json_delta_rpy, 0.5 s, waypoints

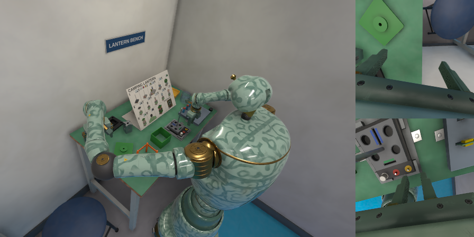R 413 -160 78, -1 1 -100, 18 -98 -1, 26. L 522 417 146, 0 -1 -100, 0 100 -1, 110. Base. Camera -92 611 923, 46 -57 -67, -63 -75 20

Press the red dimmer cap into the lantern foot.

{"right": {"position": {"x": 86.1, "y": -147.2, "z": -9.3}, "rotation": {"roll": -0.5, "pitch": -0.3, "yaw": -9.6}}, "left": {"position": {"x": 0.0, "y": 0.1, "z": -0.1}}, "base": {"forward": 0.0, "left": -0.1, "turn_left": 0.0}}
